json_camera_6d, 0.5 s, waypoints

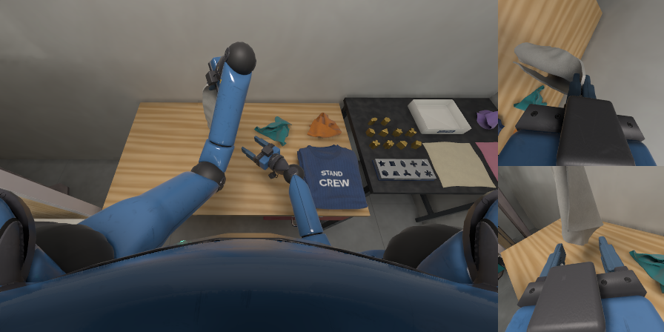R 8 -89 810, -70 -53 47, 70 -64 32, 66. L -126 -281 668, -47 -9 88, -28 -93 -24, 7. Base. Head 0 63. Camera 1743, 0 -46 -89
{"right": {"position": [0.008, -0.089, 0.810], "rotation": [-0.129, -0.557, -0.820, 0.702, -0.636, 0.321], "gripper": 0.066}, "left": {"position": [-0.126, -0.281, 0.668], "rotation": [-0.838, 0.359, -0.411, -0.278, -0.929, -0.245], "gripper": 0.007}, "base": [0.000, 0.000, 0.000], "head": [0.001, 1.098]}

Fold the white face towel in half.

{"right": {"position": [-0.030, -0.087, 0.807], "rotation": [-0.105, -0.578, -0.809, 0.823, -0.507, 0.255], "gripper": 0.066}, "left": {"position": [-0.144, -0.288, 0.672], "rotation": [-0.778, 0.439, -0.449, -0.353, -0.897, -0.265], "gripper": 0.005}, "base": [0.000, 0.000, 0.000], "head": [0.002, 1.098]}
